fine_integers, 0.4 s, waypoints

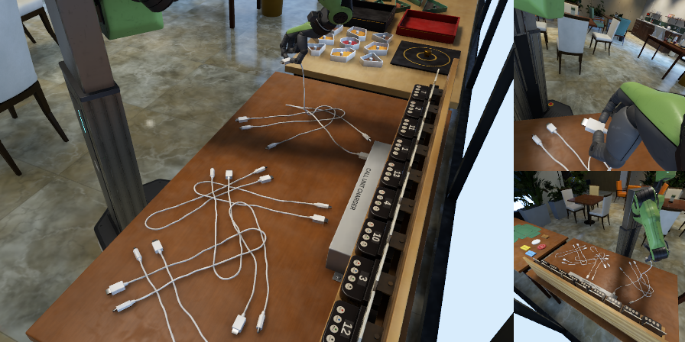R 408 -311 993, -32 0 -95, 0 100 0, 5, tips 17 32 107, 18 61 108, 6 45 63, -10 43 55. Base. Camera -290 -1210 1536, 41 63 -65, 84 -54 1
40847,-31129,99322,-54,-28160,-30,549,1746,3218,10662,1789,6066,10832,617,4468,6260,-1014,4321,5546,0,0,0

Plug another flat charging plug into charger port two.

41363,-31749,98782,-815,-28293,-19,0,1833,4811,9848,2182,4295,9714,618,4470,6251,-1010,4228,5630,-53,0,13
